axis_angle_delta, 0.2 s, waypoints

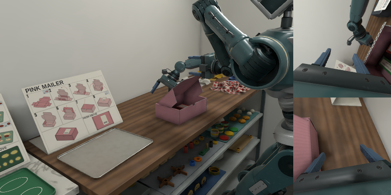R 662 -10 854, 33 54 -77, 94 -8 34, 110. L 447 -7 1062, 100 -8 -5, -5 0 -100, 69. Base. Camera -240 1124 1340, 63 -71 -32, -76 -65 -4

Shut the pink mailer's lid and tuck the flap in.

right position: 0.0 0.0 0.0; rotation: 0.30 -0.57 -0.77 0.1; gripper: 11.0
left position: -0.4 0.0 -1.6; rotation: -0.92 -0.39 0.03 0.1; gripper: 7.0
